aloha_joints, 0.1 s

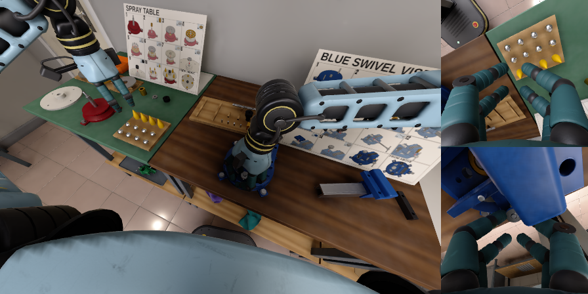R joints 111 28 -100 125 -65 72 44, 283 -10 79, -16 13 -98, -67 -74 1, 17, tips 19 -17 131, 19 16 131, -19 11 129, -19 -12 129. L joints 106 76 -81 111 -77 112 89, 399 350 181, 0 0 -100, 62 79 0, 16, tips 19 17 131, 19 -16 131, -19 -16 131, -19 16 131. Torso joints 616. Base. Camera 123 15 454, 55 10 -83, 19 -98 0
[1.853, 1.335, -1.408, 1.931, -1.343, 1.949, 1.552, 0.14, 0.019, 0.017, 0.131, 0.019, -0.016, 0.131, -0.019, -0.016, 0.131, -0.019, 0.016, 0.131, 1.943, 0.494, -1.746, 2.183, -1.136, 1.253, 0.766, 0.15, 0.019, -0.017, 0.131, 0.019, 0.016, 0.131, -0.019, 0.011, 0.129, -0.019, -0.012, 0.129, 0.616, 0.000, 0.000, 0.000]

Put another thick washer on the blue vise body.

[1.852, 1.335, -1.408, 1.931, -1.343, 1.949, 1.552, 0.14, 0.019, 0.016, 0.131, 0.019, -0.016, 0.131, -0.019, -0.016, 0.131, -0.019, 0.016, 0.131, 1.935, 0.493, -1.756, 2.186, -1.151, 1.244, 0.769, 0.02, 0.019, -0.013, 0.130, 0.019, 0.009, 0.129, -0.019, 0.011, 0.129, -0.019, -0.012, 0.129, 0.616, 0.000, 0.000, 0.000]
